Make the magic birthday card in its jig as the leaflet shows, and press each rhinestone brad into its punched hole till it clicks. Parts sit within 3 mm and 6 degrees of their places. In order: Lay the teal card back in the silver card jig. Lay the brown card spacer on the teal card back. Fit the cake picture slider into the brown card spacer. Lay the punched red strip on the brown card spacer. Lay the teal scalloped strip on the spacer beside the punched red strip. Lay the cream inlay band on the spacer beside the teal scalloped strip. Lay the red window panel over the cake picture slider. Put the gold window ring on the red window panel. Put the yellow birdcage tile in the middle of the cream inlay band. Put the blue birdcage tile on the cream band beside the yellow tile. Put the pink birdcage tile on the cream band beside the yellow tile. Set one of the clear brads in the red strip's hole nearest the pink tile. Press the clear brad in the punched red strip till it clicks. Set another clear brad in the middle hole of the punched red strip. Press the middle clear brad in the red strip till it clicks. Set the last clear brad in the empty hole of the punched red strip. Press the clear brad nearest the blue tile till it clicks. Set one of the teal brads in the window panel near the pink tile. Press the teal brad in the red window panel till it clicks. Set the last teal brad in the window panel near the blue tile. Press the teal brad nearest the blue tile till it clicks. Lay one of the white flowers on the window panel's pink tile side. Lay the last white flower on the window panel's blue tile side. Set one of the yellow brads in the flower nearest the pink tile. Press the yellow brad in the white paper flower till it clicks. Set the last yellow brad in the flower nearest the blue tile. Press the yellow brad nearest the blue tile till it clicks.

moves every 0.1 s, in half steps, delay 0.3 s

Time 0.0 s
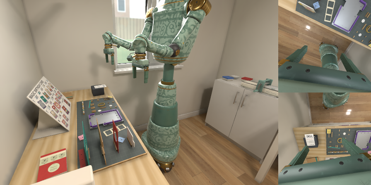C522 R433555550500600500557500418110e500520570 L501562450500600501442500582110e558520492

hold
Le509502487
L500498500e523506465
Le533506449
Le536504441
L500500500e533498435
L501500502e533492431
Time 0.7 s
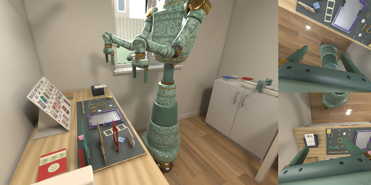C522 R433555550500600500558500418110e500520570 L500562450501600500442500582110e560521489

R501498502 Le531484427
L501498502e529476426
Le524468426
L501500502e520462426
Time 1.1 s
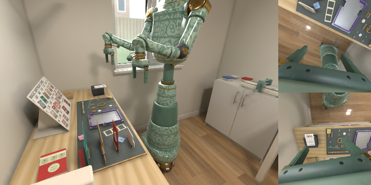C522 R433555550500600500558500418110e500520570 L500562450501600500442501582110e568520472

L501500502e515458430
L501500502503502501500e511454435
Le505448437
Le502446444
